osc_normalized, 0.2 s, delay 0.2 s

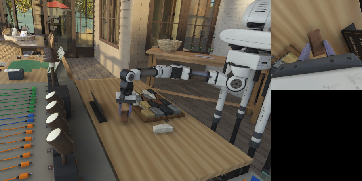R 879 -162 59, 0 0 -100, 92 -40 0, 45. Base. Camera 1261 737 564, -41 -84 -35, -91 41 8

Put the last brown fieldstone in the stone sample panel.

[-0.080, -0.062, 0.058, -0.008, 0.026, -0.352, 0.40, 0.000, 0.000, 0.000]
